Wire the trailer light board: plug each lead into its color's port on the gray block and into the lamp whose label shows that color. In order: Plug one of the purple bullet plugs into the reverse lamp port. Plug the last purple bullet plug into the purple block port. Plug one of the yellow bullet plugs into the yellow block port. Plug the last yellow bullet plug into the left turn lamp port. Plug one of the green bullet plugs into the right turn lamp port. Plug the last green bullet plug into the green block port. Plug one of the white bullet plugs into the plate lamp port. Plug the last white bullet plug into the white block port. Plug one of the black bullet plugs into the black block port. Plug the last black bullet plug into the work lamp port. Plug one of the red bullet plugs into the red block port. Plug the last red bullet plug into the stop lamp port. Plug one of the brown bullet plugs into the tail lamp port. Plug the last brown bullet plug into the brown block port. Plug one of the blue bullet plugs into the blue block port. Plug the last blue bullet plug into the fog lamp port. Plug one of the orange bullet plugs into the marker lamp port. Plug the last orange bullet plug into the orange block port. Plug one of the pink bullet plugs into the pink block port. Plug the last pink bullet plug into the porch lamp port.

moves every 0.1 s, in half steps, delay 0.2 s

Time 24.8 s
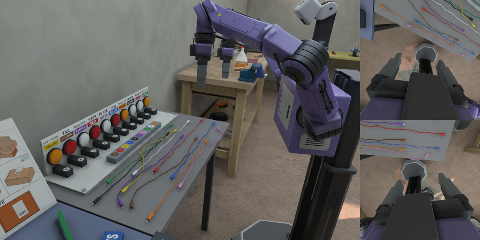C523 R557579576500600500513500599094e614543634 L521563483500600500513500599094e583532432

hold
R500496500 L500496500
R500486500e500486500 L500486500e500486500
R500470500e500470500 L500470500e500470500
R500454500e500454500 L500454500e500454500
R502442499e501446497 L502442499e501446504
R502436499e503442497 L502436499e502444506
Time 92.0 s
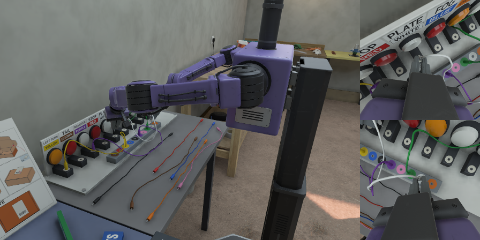C523 R470638574447584489480500598010e568563618 L429638541475584548589500545008e476565442

hold
hold
hold
hold
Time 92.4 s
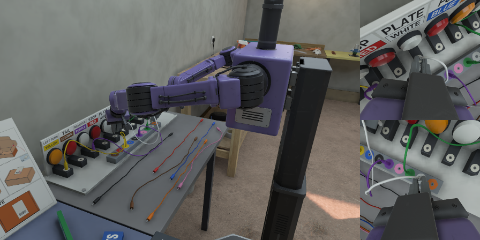C523 R470639574447584489480500598010e568563618 L430639541475584548589501545008e476565442

L500498500
hold
hold
L500498500
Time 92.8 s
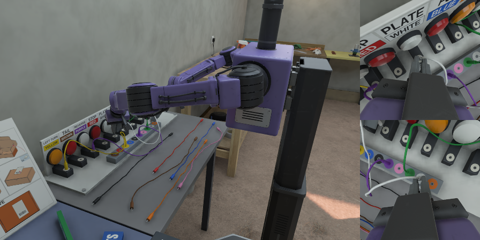C523 R470639574447584489480500598010e568563618 L430639541475584548589501545008e476565442

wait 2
R500506500 L500506500
R500512500 L502512499
R500516500 L502516499
R500516500 L500516500
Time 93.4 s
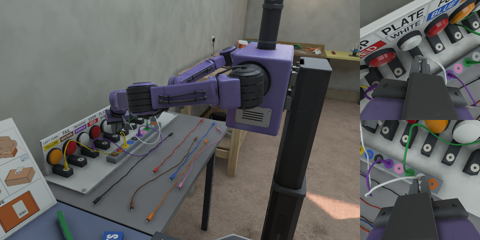C523 R470640574447584489480500598010e568564618 L430640541475584548589501545008e476566443

R499516498 L500514500
R499514498 L500514500
R500512500 L502510499
hold
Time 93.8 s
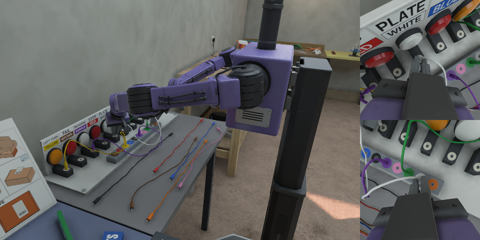C523 R470643574447584489480500598010e567565618 L430642541475584548589501545008e476567443

hold
R500506500499500498500 L500506500
hold
hold
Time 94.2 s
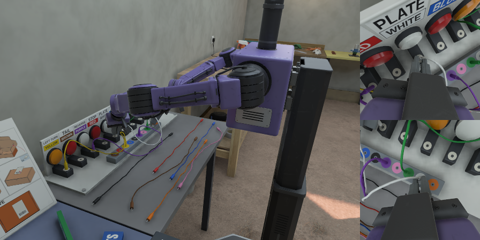C523 R470643574447584489480500598010e567565618 L430643541475584548589501545008e476567443

R500522500500500496500 L500522500497498497500
R500538500500500494500 L500538500
R499548498502500493500 L500548500494500496500
R500550500 L498550501
R497546499500500489500 L498550501491502493500
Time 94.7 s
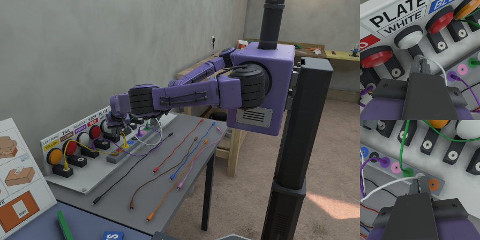C523 R470645574447584490480499598010e566566617 L430644541474584548589501546008e477568445

R497548499501498485500 L499546503488500492500
R497548499500498483500 L499544503486500491500
R497548499502498482500
hold
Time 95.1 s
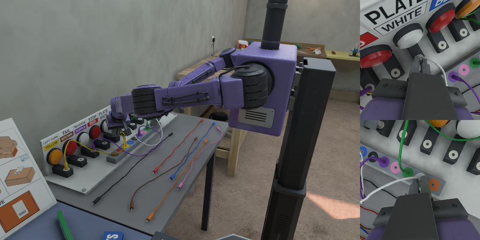C523 R470645574447584490480499598010e565566616 L430645541475585547589501546008e477569447

R497544499499500487500 L499540503493502494500
R500522500498500494500 L498518501499502496500e501508491
R500500500496500501500e518502508 L500496500504502499500e497498475
R500494500496498501500 L500492500504502500500
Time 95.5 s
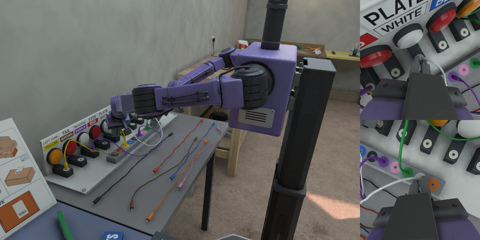C523 R470645574448585491481499598010e565565616 L430645541475585546589501546008e477568447

L500490500
hold
hold
hold
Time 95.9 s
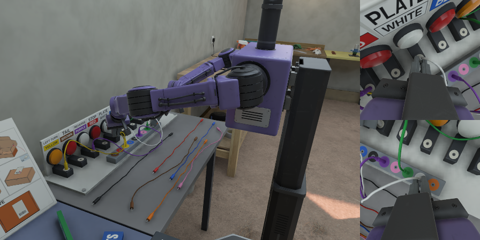C523 R470645574448585489480500598010e567566617 L430645541476585547589500545008e476568444

R500494500501500502510 L500490500503500501510
R500494500501500502509
R504498499
hold
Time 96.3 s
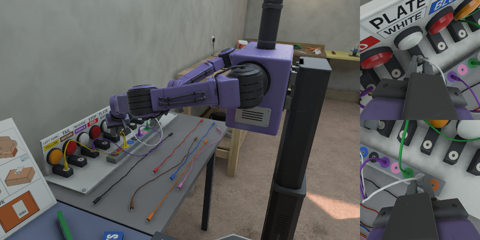C523 R470644574447584489480500598019e567565617 L430643541475584548589500545018e476568443

R500500500 L501500497
R503496501 L502490495
R509488501501498497500 L507472484496502500500
R516480502506496493500 L513454472489504500500
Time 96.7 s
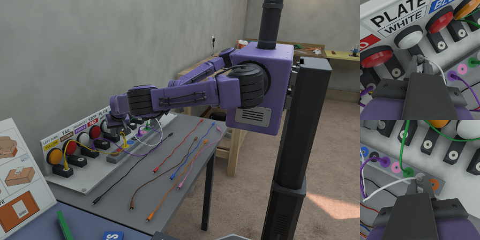C523 R470644574447584489480500598019e567565617 L430643541475584548589500545018e476567443

R520470503511492485500 L516434453478508500500
R524462501518488476500 L521418438470512499500e491440465
R528458500522484468500 L521410421461516498500e494432462
R531456497525482465500e479472495 L523410410456518498500e498432462
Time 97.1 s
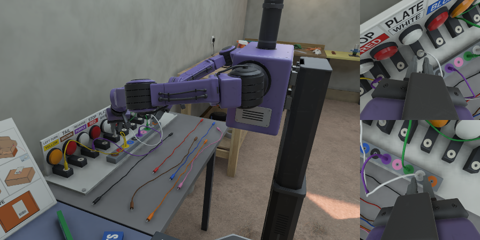C523 R473640575454588492476496597019e567561618 L432633534477588541591505542018e475559438

R535454495527480464500e465460486 L521416400455518496500e503430463
R537454490527480464500 L521424393455518496500e505438462
R537458486527482464500 L518436386454518496500e507444463
R537464479526482462500 L516448380454518496500e510450460
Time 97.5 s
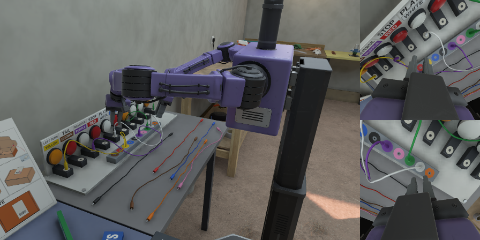C523 R479632574472596502464488593019e562555616 L436619519481596520594512530018e475548431

R535472474526482462500 L515460376454518496500e511462457
R535484467526482462500 L513470373454518496500
R532496462527482464500 L510484370454520496500
R528510461527482464500 L508496370454518496500
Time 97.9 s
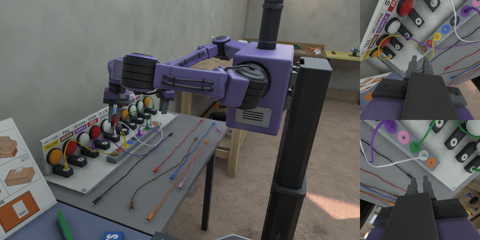C523 R485627570492599515451483586019e553549611 L438611498483599497597517516018e477541423

R522522464527480464500 L506512371454518496500e512488463
R516532468527482464500 L505524374454518496500e510500464
R511540474527482464500 L504540378454518496500e507514467
R508544477525482465500 L502552383454518498500
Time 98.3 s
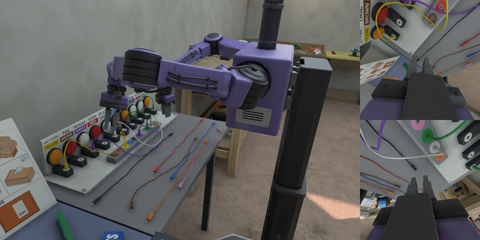C523 R489630564511595530439482577019e540546600 L440612477483595473598518501018e479538416

R507548480525482465500e441538420 L501568392454518498500
R504548483526482467500 L501578403454518498500
R503548486526482467500 L501590418454518496500
R501546491526480467500 L498596434456518498500
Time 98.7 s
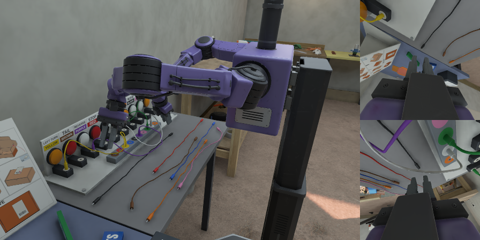C523 R490637561526585546428485567019e530552587 L440622458480585452598515486018e479542413

R500544494525480465500 L498598451456518498500e480554555
R499540496525480465500 L499592468457518499500e480560565
R499534496526482467500 L502580482457518499500
R499526496525484469500 L501566491461518498500
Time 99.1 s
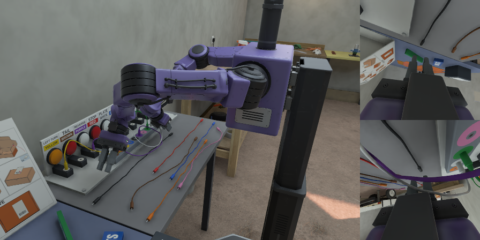C523 R490645559536570561418492557019e524560571 L440638448476571433596508473018e476550421

R499518496520486475500 L501548497467514498500
R499512498512490482500 L500532500478510500500
R499508498507494491500 L500518500487506501500
hold
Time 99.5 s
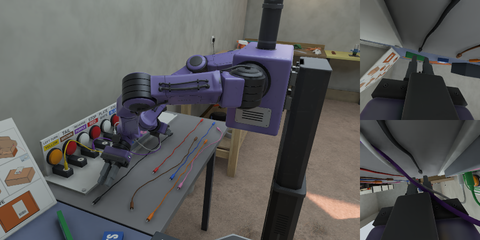C523 R490649559541556572413499549019e522568559 L440648447470556423593500464018e475558433

R500502500 L500502500
hold
hold
hold
hold
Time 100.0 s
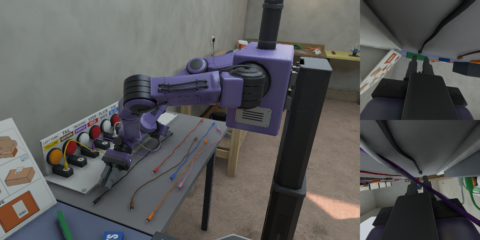C523 R490649559541554574412500548019e523570557 L440649447469554422593500463018e475559434

R501500502 L500502500
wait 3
R509500518 L494502483
R517504534e504496539 L484504465e502504471
R522514547 L479514452500502500500e504510460
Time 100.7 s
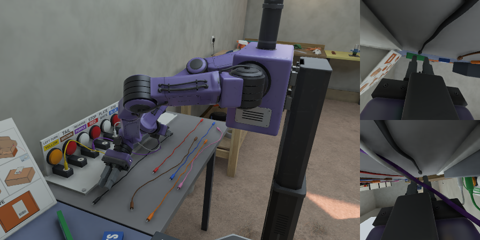C523 R490649559540554574412500548019e523569558 L440649447469554422593500463018e475559434

R524524544 L480524454
R517528534 L486528465
R512524521 L491524478
hold
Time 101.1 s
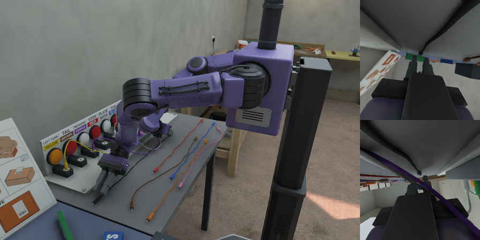C523 R493652566540554574412500548019e524570565 L436652440468554422593500462018e475562429

R503508503500502500500 L499506496
hold
R500502500500500500482 L500500500500500500482
R500500500500500500500
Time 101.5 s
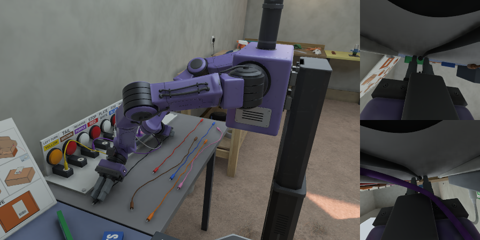C523 R494654568541554573413500549019e524571566 L436654438468554422592500462018e476563429

hold
hold
hold
hold
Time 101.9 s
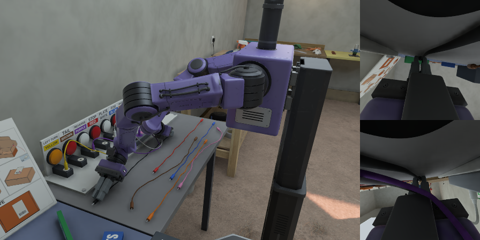C523 R494654568541554573413500549010e524571566 L436654438468554422593500462008e476563429

R506496498498500501500 L508496499504498500500
R515492494495502504500 L518490495507498502500
R528480489490506513500 L538476487516492502500
R543468483485510521500 L556460485524488501500
R559450480478514528500e520422591 L578440491535484502500e518440401
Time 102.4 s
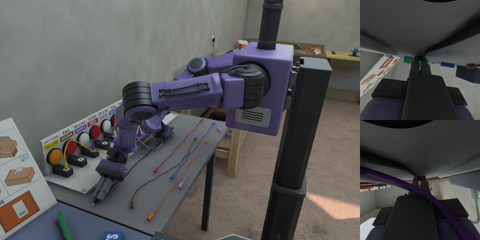C523 R496654568540556572413499549010e524568569 L437654438468556423593501463008e476560426

R567432479475516529500e533410601 L590424506539482502500
R558414484473516530500 L591414531542480503500
R539400491473516530500e557404598 L584410556540478504500
R509396507474518532500e565420591 L570414580540478504500
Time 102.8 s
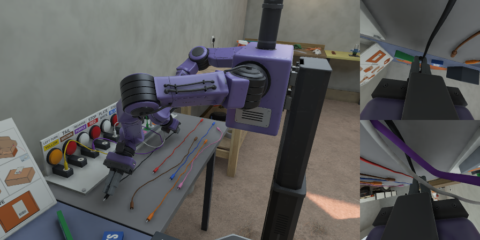C523 R505645564535570562417492556010e529554584 L450644437474570434595509472008e480550409

R478400521474518532500e571436584 L555420597539478502500
R452408536474518532500e572456575 L540426609541480501500
R437420542474516532500 L530432617542480503500
R426430546475516531500 L522438622544480502500
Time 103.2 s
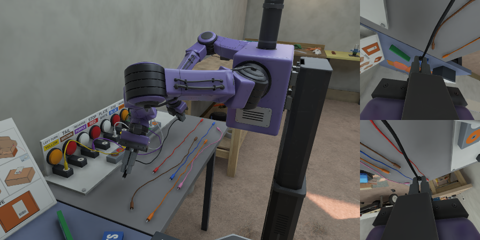C523 R506628565526585547425487565010e540542599 L461629450479583449598517487008e482542406

R420440548476514533500 L516442625544480502500e494476528
R414450550474516533500 L508448628544480502500e491484531
R411458552474514533500 L503452630542480503500e488490537
R409466552474516533500 L497458632543480505500e487494539
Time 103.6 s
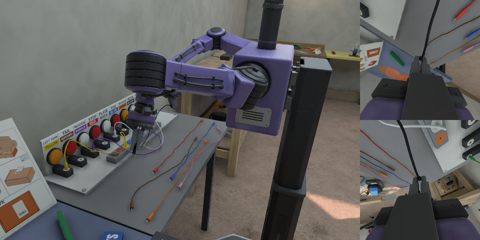C523 R494617573513594531434485574010e549540607 L465619470482593469598520503008e481537410

R409472552474516533500 L492462634545480504500e487498544
R409478552474516533500 L485466634545480504500e487502544
R407486553474514533500 L481472634544482502500e486506548
R406498551474514533500 L476480633545482504500e486514553
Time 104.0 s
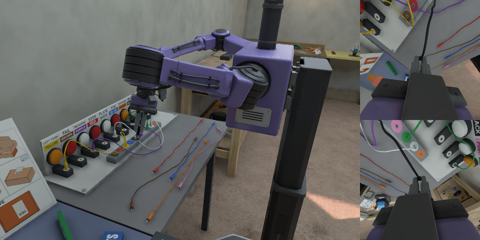C523 R478611582497599516445485582010e554543611 L464612492482598490596520519008e479536418

R408514550474516533500 L469488632545482504500e486522553
R415536546474516533500 L462504628545480504500e486530553
R426556541474516533500 L454524621545480504500e486544548
R444578532475514535500 L453558600545480504500e488560530
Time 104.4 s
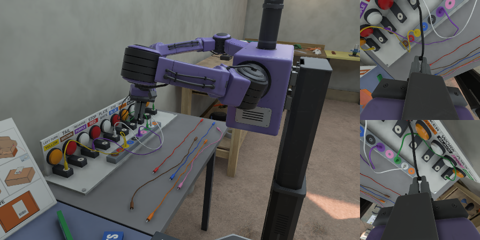C523 R463611590479598502455489588010e554549612 L460609514480597511593515534008e477539427

R464594523475516535500 L456588575545480504500e491576514
R482598514476514533500 L470606544543482505500e493580494
R493592505477514528500e523542510 L482608520538484505500e499580481
R501578502483510522500e526548507 L493596505529488504500
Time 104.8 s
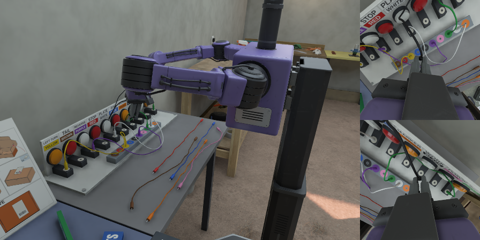C523 R453623596460591490464495593010e558559614 L453619530475591532588507547008e475549431

R503564497489506515500e520542503 L497582499518492502500
R504548499 L500564500509496501500
R502532499 L503548503
L509532512
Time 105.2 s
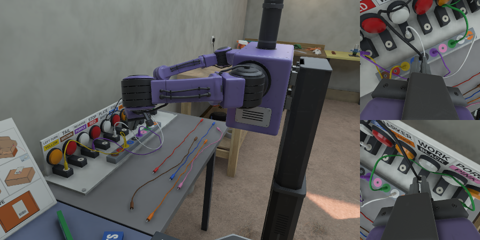C523 R453636597449584484470500595010e561566615 L451634531471585544584501554008e475559429

L514520518
R501502497 L518510523
L516502524
L511500517
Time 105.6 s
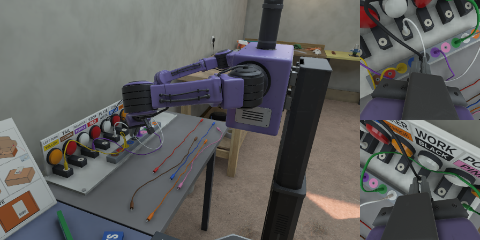C523 R453639597448584484470500595010e561567614 L452640534471585545584500554008e475562432

hold
hold
hold
hold
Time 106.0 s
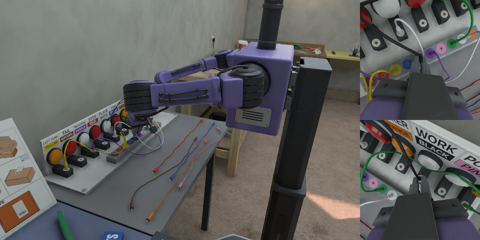C523 R453639597448584484470500595010e561567614 L454640536471585545584500554008e475562434

hold
R500506500 L500502500
R500512500 L500504500
R500516500 L499508498
R500514500 L500510500
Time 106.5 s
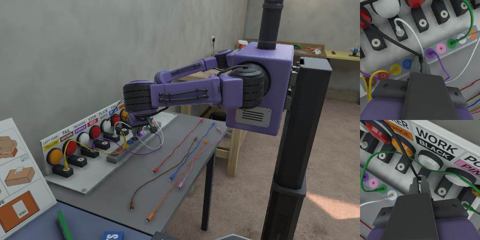C523 R453640597448584484470500595010e561567614 L454640536471585545584500554008e475562434

R500514500 L500514500
R500514500 L502514499
L502512499
hold
